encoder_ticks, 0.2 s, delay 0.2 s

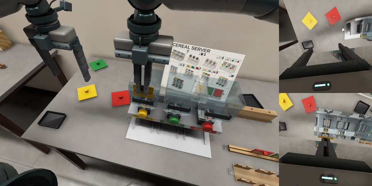R joints 107 6 -81 110 -70 93 107, 412 83 331, -2 0 -100, 0 -100 0, 12. L joints 104 67 -80 128 -71 105 -116, 433 350 317, 0 0 -100, 1 -100 0, 114. Torso joints 654. Base. Camera 131 22 637, 64 16 -75, 24 -97 0
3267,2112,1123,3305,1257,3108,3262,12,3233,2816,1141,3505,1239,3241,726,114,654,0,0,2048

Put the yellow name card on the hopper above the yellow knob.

3264,2113,1121,3308,1254,3108,3257,0,3233,2815,1141,3505,1239,3241,726,114,654,0,0,2048
